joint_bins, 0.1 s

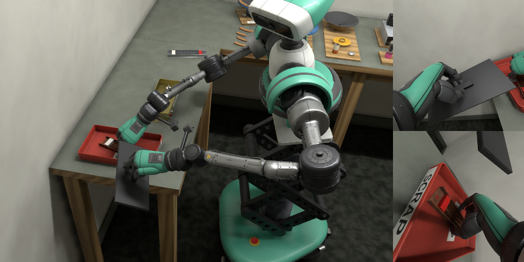R joints 66 -1 -64 69 25 -57 -12, 625 134 819, 46 -22 -86, 43 90 0, 28, tips 15 17 124, 15 76 125, 6 45 63, -10 42 56, -22 41 51. L joints 49 97 -52 120 31 -21 79, 550 356 942, 47 -22 -86, -88 -11 -46, 11, tips 16 -33 124, 24 -58 125, 6 -59 125, -10 -43 55, -22 -42 50. Torso joints 203. Base. Camera 385 1202 1850, -1 -75 -66, -100 -1 3

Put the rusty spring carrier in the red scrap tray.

128 128 128 128 128 128 128 83 128 128 128 128 128 128 128 128 130 128 128 129 128 128 129 128 128 128 128 128 128 128 0 128 128 128 128 128 128 128 128 128 128 128 128 128 128 128 128 128 128 128
